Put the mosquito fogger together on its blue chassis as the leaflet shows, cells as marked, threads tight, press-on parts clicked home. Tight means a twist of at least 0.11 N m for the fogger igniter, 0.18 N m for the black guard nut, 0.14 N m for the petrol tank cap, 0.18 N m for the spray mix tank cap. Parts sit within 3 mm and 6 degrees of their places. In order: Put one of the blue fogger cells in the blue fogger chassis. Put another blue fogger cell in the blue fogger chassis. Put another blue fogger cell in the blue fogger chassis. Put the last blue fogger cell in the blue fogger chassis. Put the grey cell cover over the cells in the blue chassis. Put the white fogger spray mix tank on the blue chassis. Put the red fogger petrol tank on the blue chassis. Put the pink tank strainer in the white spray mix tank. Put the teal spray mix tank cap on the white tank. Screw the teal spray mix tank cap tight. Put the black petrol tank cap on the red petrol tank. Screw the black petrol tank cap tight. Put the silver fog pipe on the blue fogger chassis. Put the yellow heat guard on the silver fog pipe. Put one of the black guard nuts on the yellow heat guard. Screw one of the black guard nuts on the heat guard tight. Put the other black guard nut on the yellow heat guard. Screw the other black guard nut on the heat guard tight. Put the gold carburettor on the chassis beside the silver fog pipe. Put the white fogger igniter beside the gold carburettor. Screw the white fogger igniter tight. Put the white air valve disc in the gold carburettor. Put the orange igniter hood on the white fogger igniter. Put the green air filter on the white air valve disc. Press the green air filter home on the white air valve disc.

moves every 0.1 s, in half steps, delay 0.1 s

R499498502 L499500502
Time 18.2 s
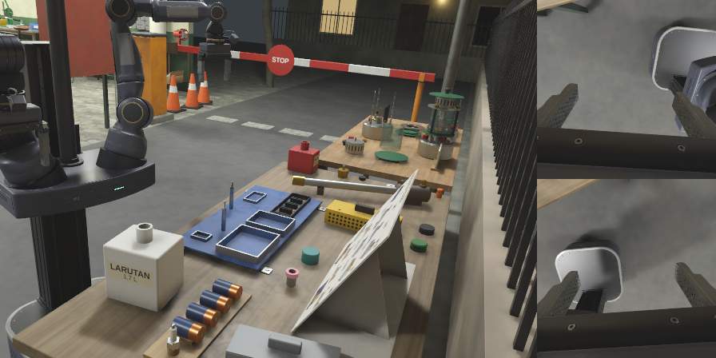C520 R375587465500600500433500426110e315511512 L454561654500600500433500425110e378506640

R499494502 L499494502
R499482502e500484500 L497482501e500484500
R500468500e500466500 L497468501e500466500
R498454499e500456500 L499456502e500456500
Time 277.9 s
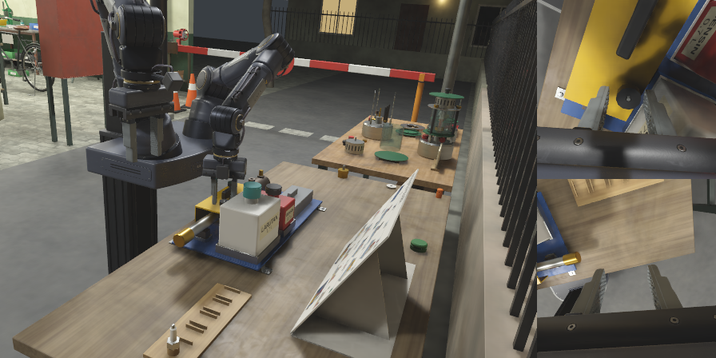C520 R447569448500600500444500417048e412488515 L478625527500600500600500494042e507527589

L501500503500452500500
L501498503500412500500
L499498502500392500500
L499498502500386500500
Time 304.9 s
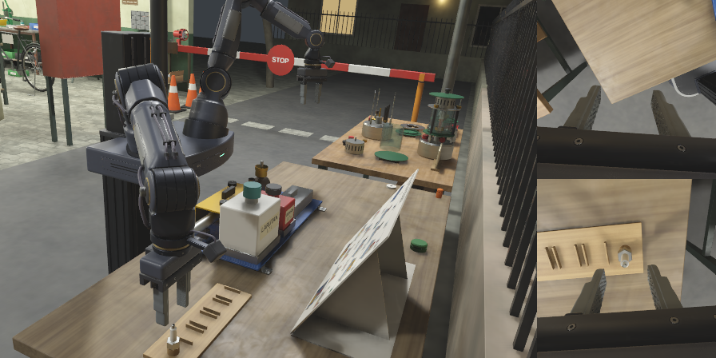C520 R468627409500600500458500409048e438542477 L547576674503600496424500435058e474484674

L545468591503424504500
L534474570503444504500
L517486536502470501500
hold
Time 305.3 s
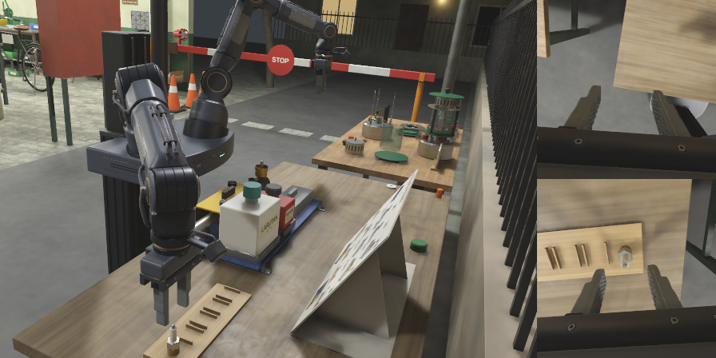C520 R468627409500600500458500409048e438541477 L557569693500600499471500404058e484487675

hold
hold
hold
hold
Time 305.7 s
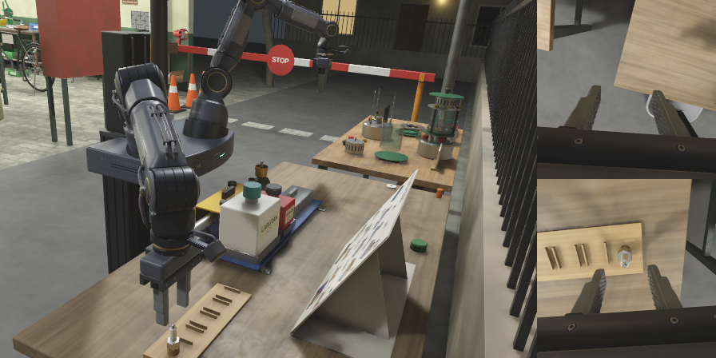C520 R468627409500600500458500409048e438541477 L557569694501600500476500403058e484488675

R499498502
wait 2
R500524504
R499552506500498500500
R497568505
R497564501
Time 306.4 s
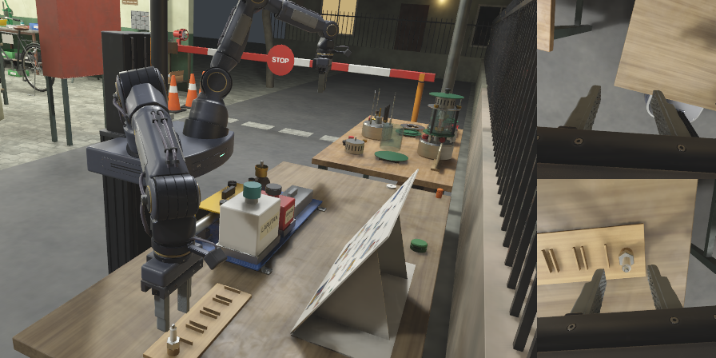C520 R468630410500600500458500409048e439544476 L557569694501600500475500403058e484488675

R499552502
R499532502498500499491
R499514502
hold
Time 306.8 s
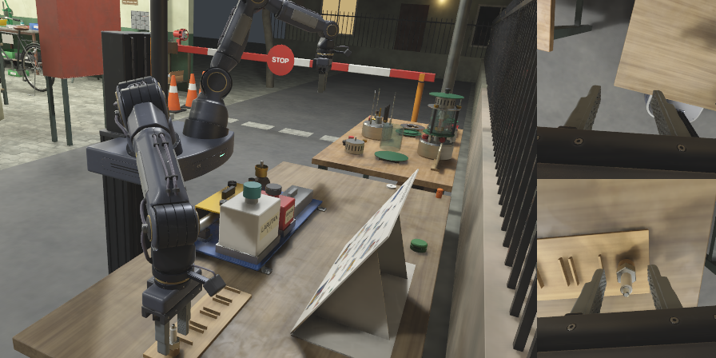C520 R468643410500600500459500409048e439551475 L557569694501600500475500403058e484488675

R499498502
R499498502500500500491
hold
R499498502500500500491
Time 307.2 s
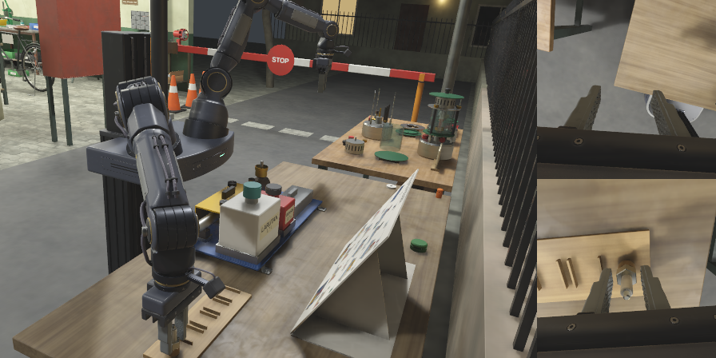C520 R468644410500600500459500409030e439552475 L557569694501600500475500403058e484488675

hold
R499498502500500500491
hold
hold
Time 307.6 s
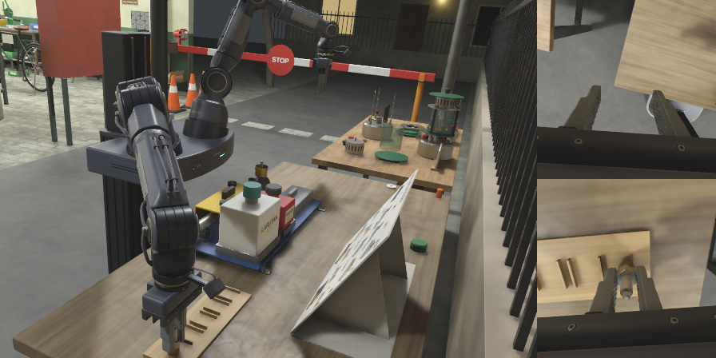C520 R468644410500600500459500409021e439552475 L557569694501600500475500403058e484488675

hold
R498464504500494500500
R499428506500482500500
R501394519500460500500
R505386539500440500500
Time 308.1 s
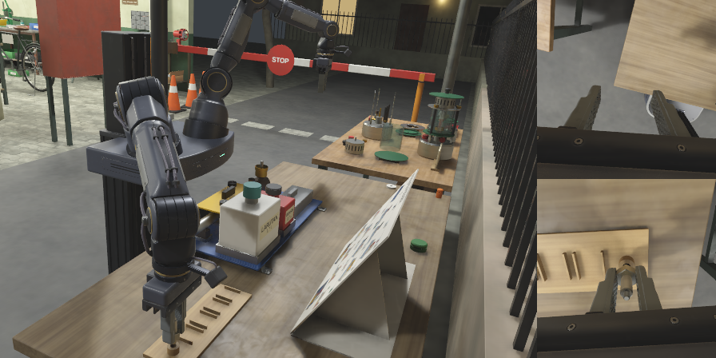C520 R468640410500600500462500408021e439546476 L557569694501600500475500403058e484488675

R508386563500430500500
R511400587500428500500
R515418605502428501500
R517434619502426501500
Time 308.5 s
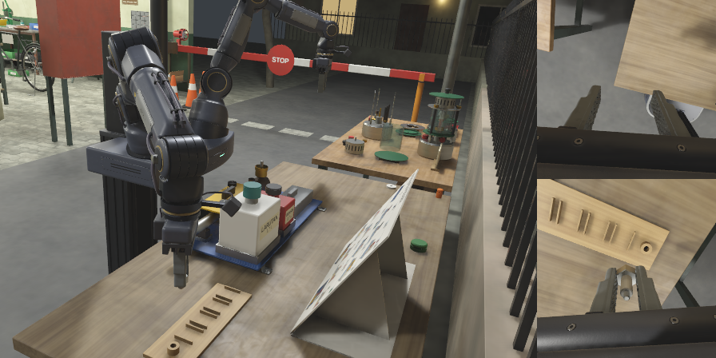C520 R470617420500600499504499400021e433522483 L557569694501600500475500403058e484488675

R517452626502426501500
R519462632500426500500
R519472632500428500500
R521480633502428501500
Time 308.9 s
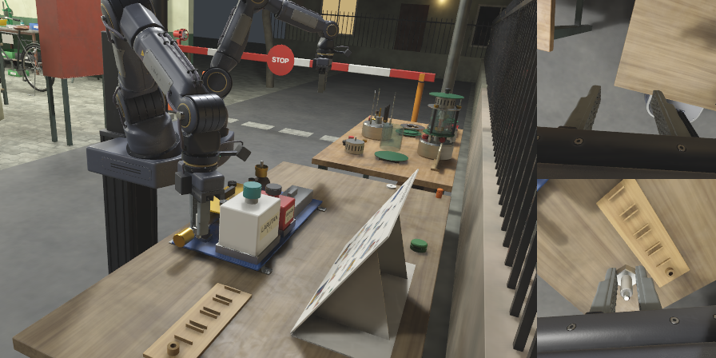C520 R474603448500600499561499421021e427503496 L557569694501600500475500403058e484488675

R520486635502426501500e477466535
R520492635502426501500
R518496634503428499500
R518498634503428499500
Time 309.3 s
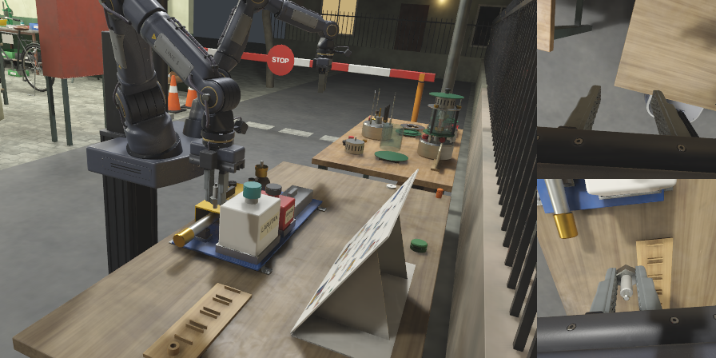C520 R478600473500600499591500458021e422495504 L558569694501600500475500403058e485487675

R519498632500430500500
R520498635500428500500
R519498632502428501500
R519498632503428499500
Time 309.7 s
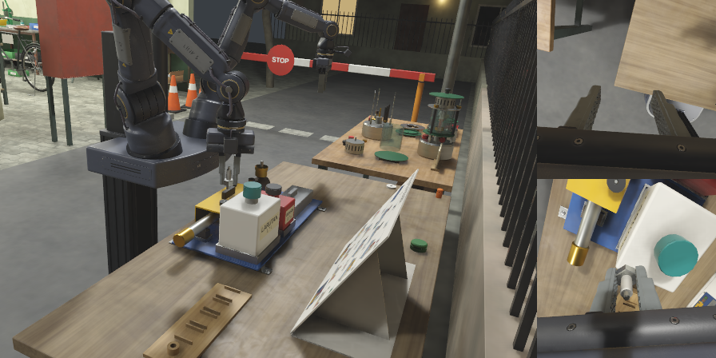C520 R484600505500600499599500517021e423492509 L558569694501600500475500403058e485488675

R518500634503428499500
R519502636500428500500
R519502632500428500500
R520504630502428501500
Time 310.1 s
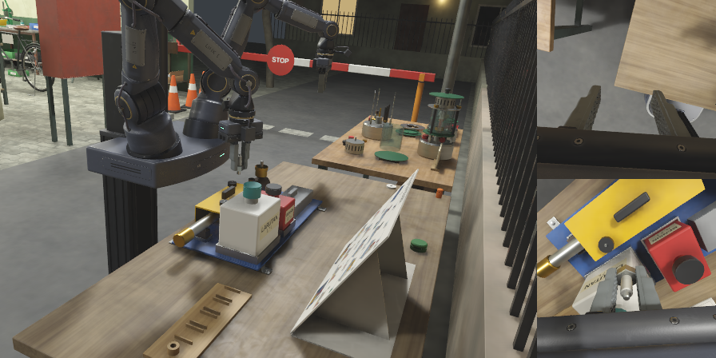C520 R488600534500600499576501565021e432492511 L557569694501600500475500403058e485488675

R517510631502428501500
R519516632503428499500
R518528629501428498500
R517538615501434498500
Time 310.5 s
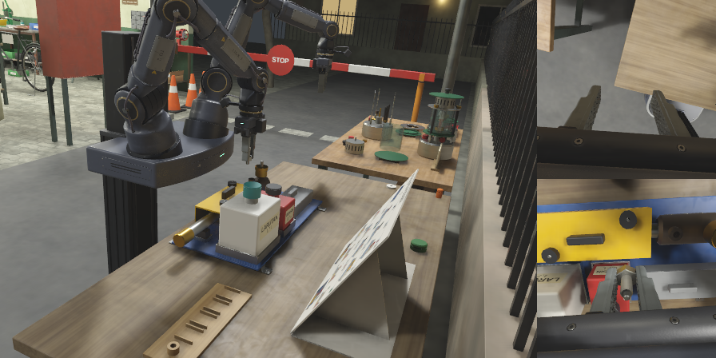C520 R493602562499600500532501595021e451497515 L558569694501600500475500403058e484487675

R510548580503448499500
R505550543503464499500
R500532513501482498500
hold
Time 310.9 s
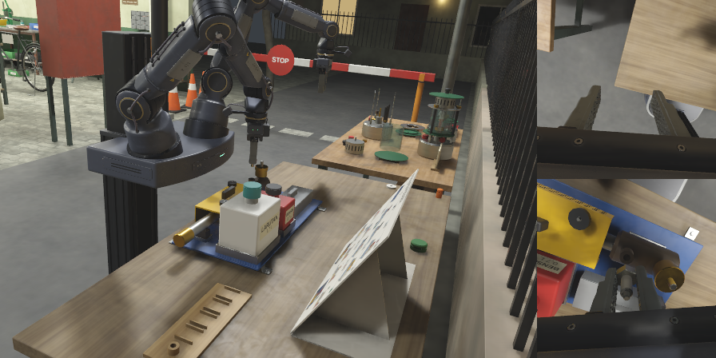C520 R495612580500600500492500600021e469506523 L558569695501600500475500403058e484487675

R496500498500500500500
hold
R499502497
R500514496
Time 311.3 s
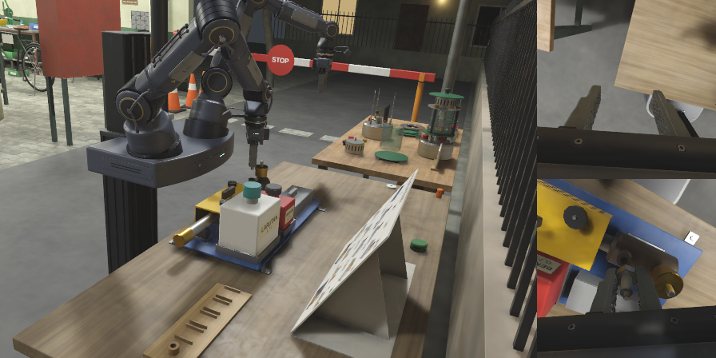C520 R495614580500600500490500599021e471507524 L558569694501600500475500403058e484487675

R498530495
R496532495
R496524498
R496518498
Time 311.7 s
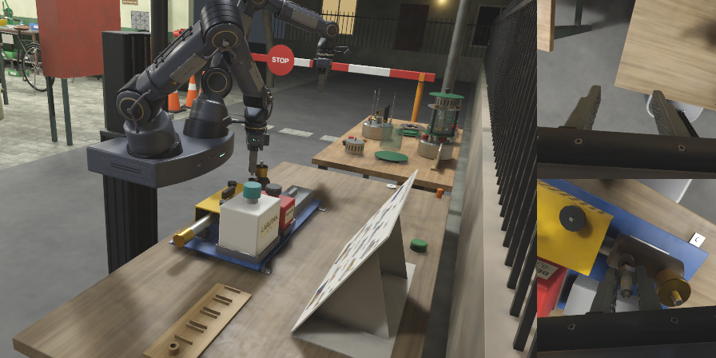C520 R496619580500600500490500599021e473509524 L558569694501600500475500403058e484487675

R498516499501500498500
R498510499
hold
hold
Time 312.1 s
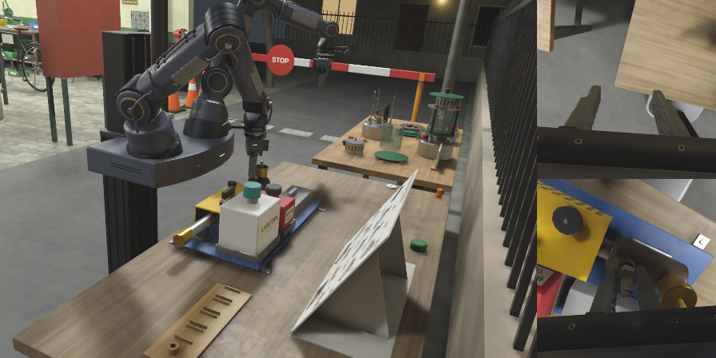C520 R496622580500600500490500599021e475511525 L558569694501600500475500403058e484487675

hold
hold
hold
R496498498
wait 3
R496504498
R496508498500508500500
R496506498499546502500e502498510
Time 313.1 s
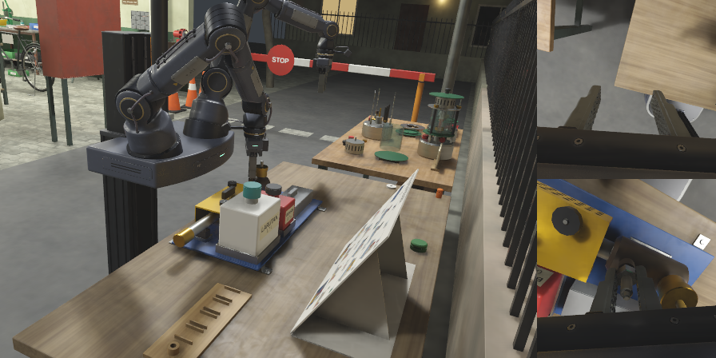C520 R495623579501600501490499600021e475511525 L558569694501600500475500403058e484487675

R496504498500590500500
R496504498500612500500
R496504498499616502500
R496504498499616502500
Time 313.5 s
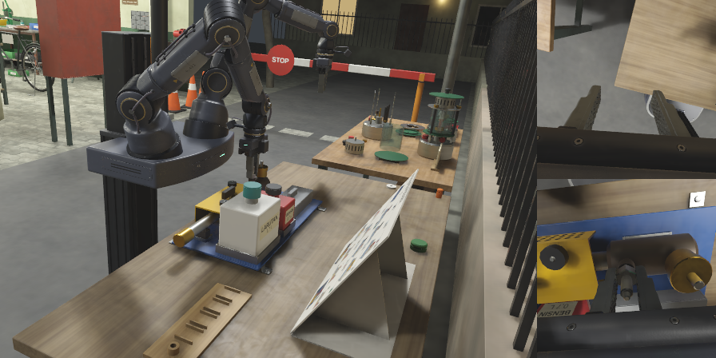C520 R495623580501600500552499585021e474508529 L558569694501600500475500403058e484488675

R498504499500616500500
R498504499500618500500
R498504499500614500500
R498504499500616500500
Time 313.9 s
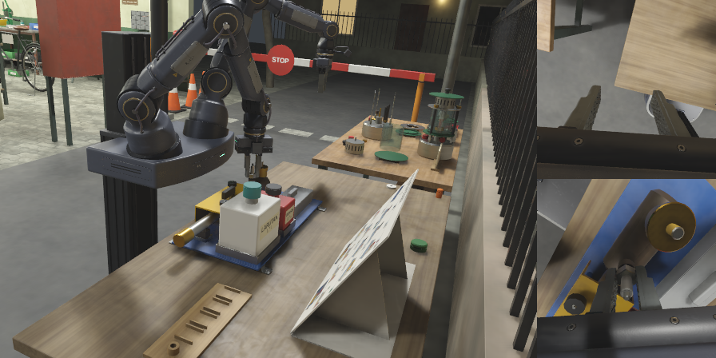C520 R496623580500600500598500518021e472503537 L558569694501600500475500403058e484488675

R499504497500616500500
R499504497500616500500
R499504497500618500500
R499504497500620500500
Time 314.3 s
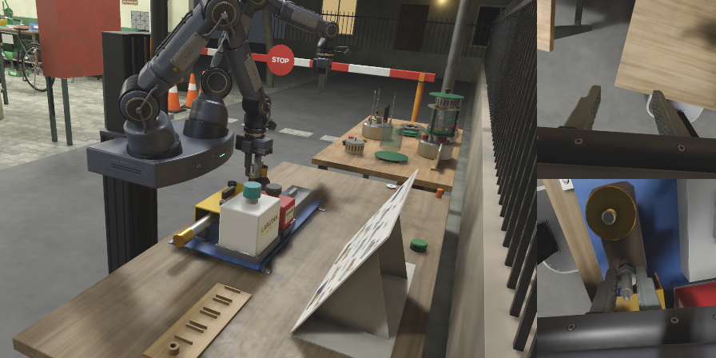C520 R496623580500600499579500438021e470499546 L558569694501600500475500403058e484488675

R497504496500616500500
R497504496500616500500
R497504496500616500500
R497504496500618500500
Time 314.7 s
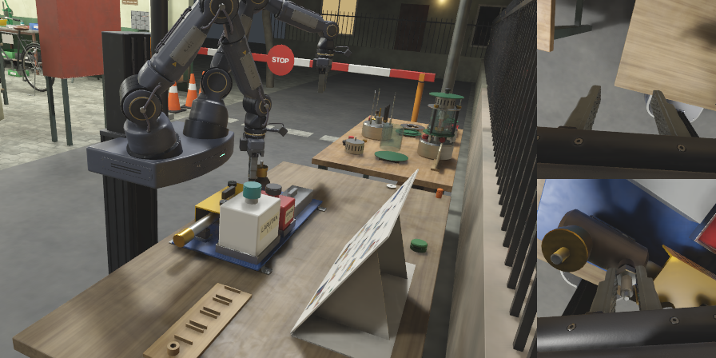C520 R496623579499600500517500401021e467496555 L558569694501600500475500403058e484488675

R497504496500618500500e493496539
R497504496500616500500
R497504496500616500500
R497504496500616500500
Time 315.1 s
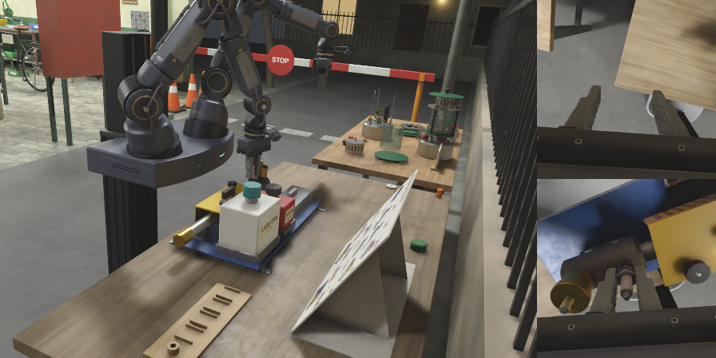C520 R496623579499600500437500422021e465494563 L558569694501600500475500403058e484488675

R497504496500618500500
R497504496500616500500
R496504498500618500500
R496504498498618499500
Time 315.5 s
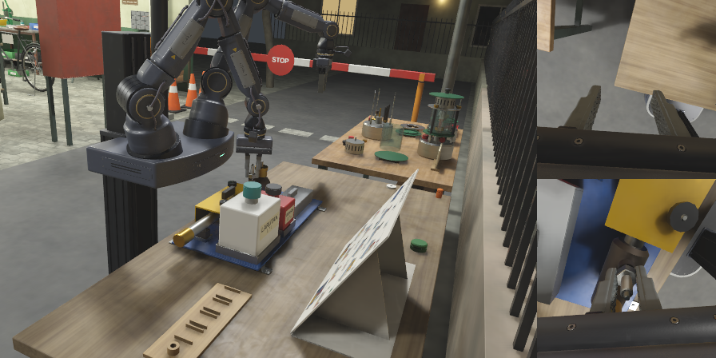C520 R496623579500600501400500506021e462494573 L558569694501600500475500403058e484488675

R496504498500616500500
R496504498500616500500
R496504498498616499500e489514551
R496504498500616500500
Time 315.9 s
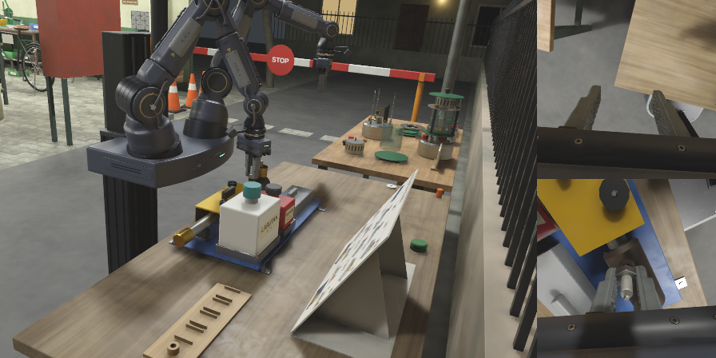C520 R495623579500600501431500572021e458495583 L558569694501600500475500403058e484488675

R496504498499618502500e482526569
R495504497499618502500e469552610
R495504497499610502500e462574629
R496504498498570499500e474560593
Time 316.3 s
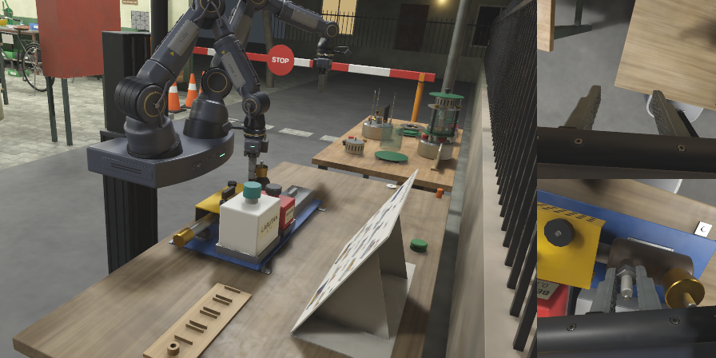C520 R495623579500600501517499598021e454500598 L558569694500600500475500403058e484488675

R496504498498528499500
hold
hold
R497504496500500500514
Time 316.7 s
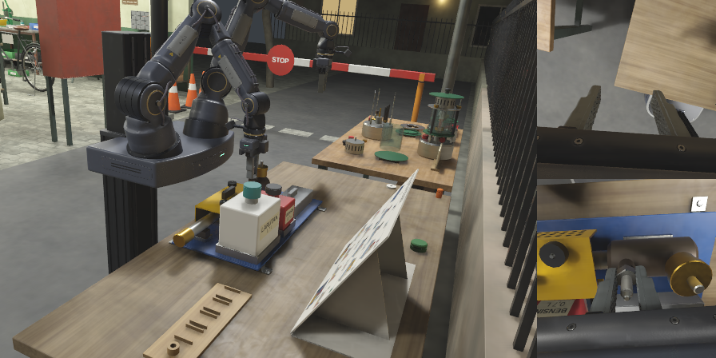C520 R495623580501600500538500593021e450507609 L558569694501600500475500403058e484487675

hold
hold
hold
R498502499
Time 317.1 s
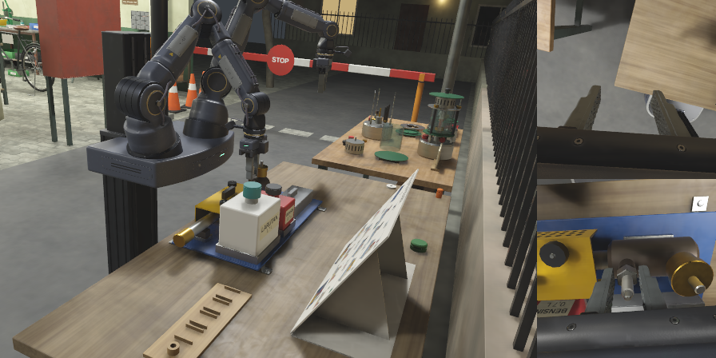C520 R495623579501600500538500593028e451507609 L558569694501600500475500403058e484487675

hold
R497498501500492500500
R498498499500454500500
R498496499499412502500
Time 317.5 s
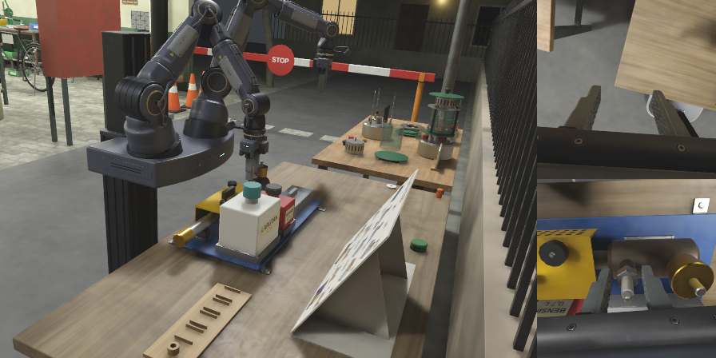C520 R495624579500600500536500593035e451507609 L558569694501600500475500403058e484487675

R498496499500390500500
R498498499500386500500
R496498498500386500500
R498498499500384500500
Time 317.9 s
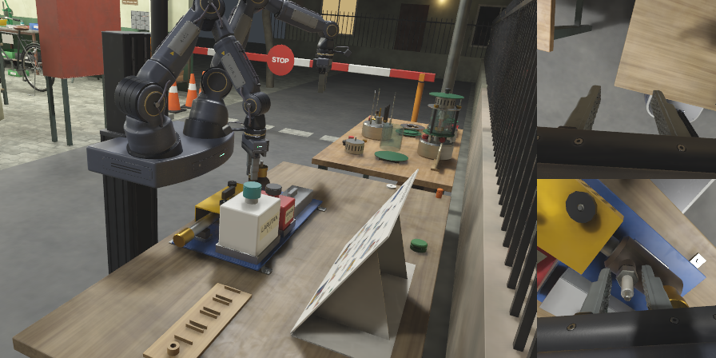C520 R495623579500600500456500590035e454502600 L558569694501600500475500403058e484487675

R498498499500386500500
R498500499500386500500
R498500499500386500500
R498498499502386501500
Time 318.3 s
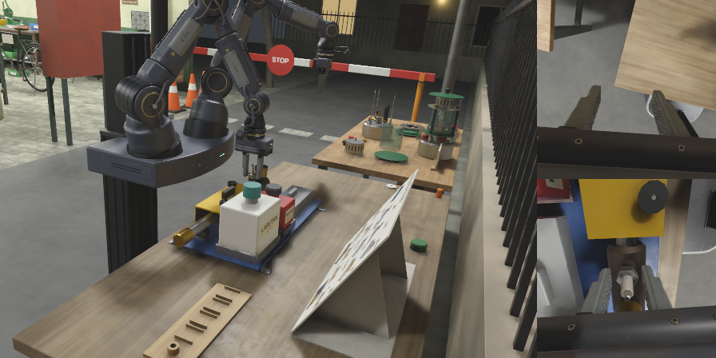C520 R496623579500600499404500527035e457497589 L558569694501600500475500403058e484487675

R498498499502384501500
R496500498500388500500
R496500498500386500500
R496498500500386500500
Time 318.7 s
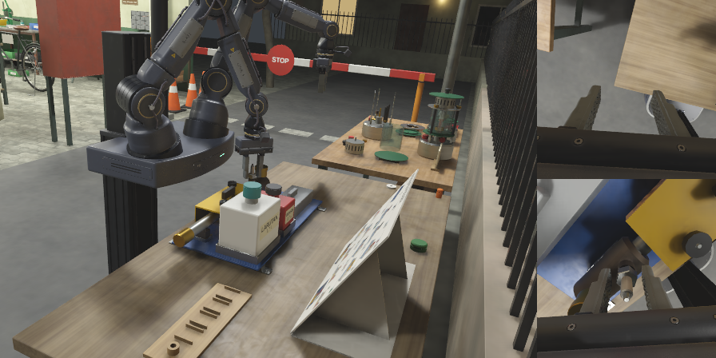C520 R496623579500600500416500446035e460495579 L558569694501600500475500403058e484487675

R498498499500386500500
R498500499500388500500
R498500499500388500500
R498498499500386500500
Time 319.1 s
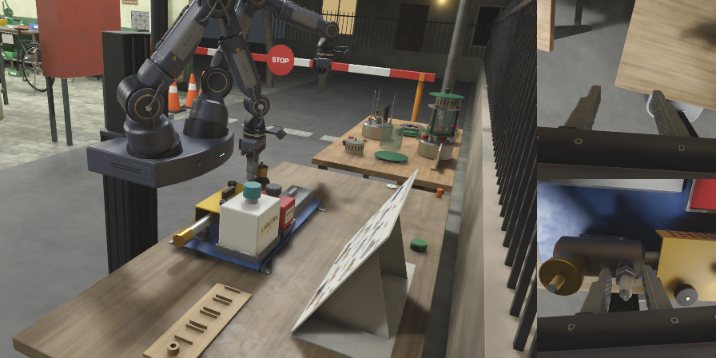C520 R496623579500600500484500401035e463494569 L558569694501600500475500403058e484487675

R498498499500386500500
R498498499502386501500
R496500498500388500500
R496500498500388500500
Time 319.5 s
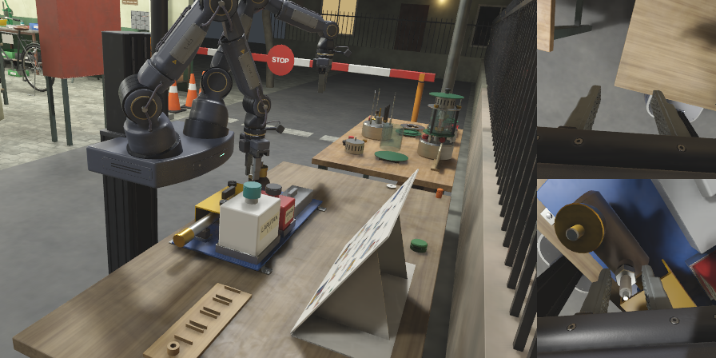C520 R496623579500600500563500422035e466495559 L558569694501600500475500403058e484487675

R497500501500388500500
R498498499500388500500
R498498499500388500500e511514461
R496500498500386500500
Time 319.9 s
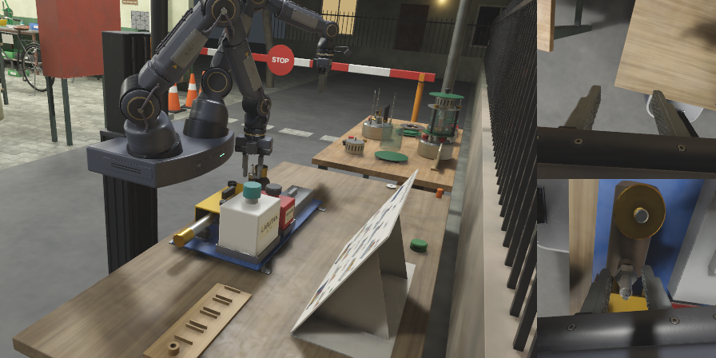C520 R496623579500600500600500494035e469497550 L558569694501600500475500403058e484487675

R496500498500388500500
R496500498500386500500
R498500499500386500500
R498500499500394500491
